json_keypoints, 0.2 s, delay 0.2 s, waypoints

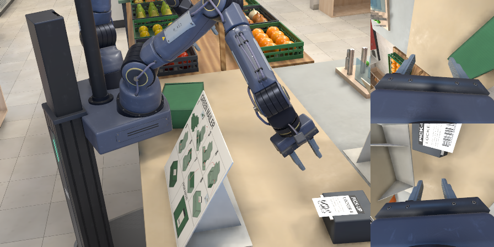R 310 -695 156, 46 -13 -88, -86 18 -48, 45. L 426 14 289, 50 -3 -87, -86 5 -50, 82. Base. Camera -444 -1494 859, 39 79 -47, 87 -48 -9
{"right": {"points": [254.6, -679.7, 261.2, 337.4, -700.9, 171.0, 281.8, -689.3, 140.3]}, "left": {"points": [365.9, 17.8, 393.1, 381.8, 16.7, 263.7, 469.9, 11.5, 314.8]}, "base": [0.0, 0.0, 0.000]}

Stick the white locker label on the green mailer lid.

{"right": {"points": [203.9, -768.6, 239.0, 281.2, -810.0, 150.9, 231.7, -783.7, 118.8]}, "left": {"points": [366.1, 17.9, 393.4, 381.6, 17.1, 263.9, 470.0, 11.9, 314.7]}, "base": [-0.1, 0.3, -0.001]}
